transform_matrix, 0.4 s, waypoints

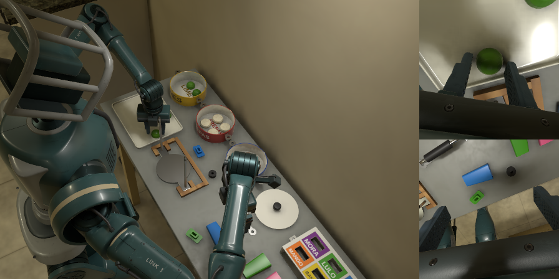R 380 -280 247, 1 0 -100, -12 -99 0, 110. L 338 217 27, 0 0 -100, 89 -45 0, 43. Base. Camera 63 -684 1214, 29 53 -80, 90 -44 4
right matrix: 0.993 -0.118 0.007 0.380 -0.118 -0.993 -0.001 -0.280 0.008 0.000 -1.000 0.247; gripper: 0.110
left matrix: 0.454 0.891 -0.001 0.338 0.891 -0.454 0.001 0.217 0.001 -0.001 -1.000 0.027; gripper: 0.043
base: 0.000 0.000 0.000

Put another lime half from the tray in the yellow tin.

right matrix: 0.993 -0.118 0.007 0.380 -0.118 -0.993 -0.001 -0.280 0.007 0.000 -1.000 0.247
left matrix: 0.454 0.891 0.000 0.338 0.891 -0.454 0.001 0.217 0.000 -0.001 -1.000 0.019
